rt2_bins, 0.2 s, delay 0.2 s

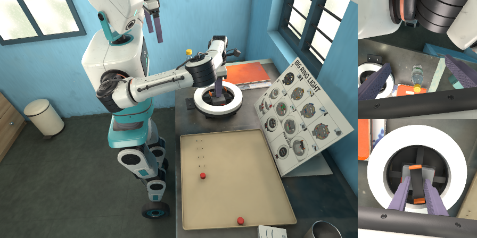R 460 12 102, 0 0 -100, 2 -100 0, 33. L 184 223 342, 0 0 -100, -35 94 0, 128. Base. Camera 294 -822 789, -4 70 -71, 99 -6 -11

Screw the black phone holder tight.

0 128 128 128 128 128 62 109 128 128 128 128 128 128 0 128 128 128
